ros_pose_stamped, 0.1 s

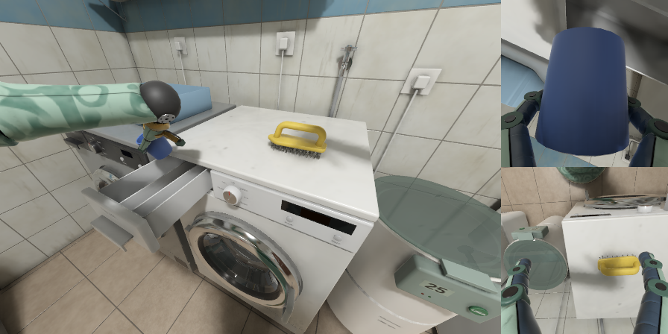R 357 11 1147, 0 0 -100, 0 100 0, 83, tips 0 -50 96, 0 49 97. L 339 441 899, 19 71 -68, -93 -9 -36, 47, tips 0 29 96, 0 -28 97. Camera 111 42 1085, 74 38 -56, 46 -89 0
right_pose: {position: {x: 0.3574, y: 0.0109, z: 1.1471}, orientation: {x: 0.001, y: -1.000, z: 0.001, w: 0.001}}
right_gripper: {position: 0.0832}
right_thumb: {thumb_x: 0.0000, thumb_y: -0.0495, thumb_z: 0.0965}
right_index: {index_x: 0.0000, index_y: 0.0490, index_z: 0.0969}
left_pose: {position: {x: 0.3392, y: 0.4406, z: 0.8990}, orientation: {x: -0.720, y: 0.566, z: 0.156, w: 0.370}}
left_gripper: {position: 0.0466}
left_thumb: {thumb_x: 0.0000, thumb_y: 0.0294, thumb_z: 0.0961}
left_index: {index_x: 0.0000, index_y: -0.0281, index_z: 0.0967}

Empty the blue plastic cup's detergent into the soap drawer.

right_pose: {position: {x: 0.3577, y: 0.0106, z: 1.1471}, orientation: {x: 0.001, y: -1.000, z: 0.001, w: 0.000}}
left_pose: {position: {x: 0.3313, y: 0.4452, z: 0.8927}, orientation: {x: -0.735, y: 0.553, z: 0.128, w: 0.372}}
left_gripper: {position: 0.0320}
left_thumb: {thumb_x: 0.0000, thumb_y: 0.0144, thumb_z: 0.0941}
left_index: {index_x: 0.0000, index_y: -0.0042, index_z: 0.0914}
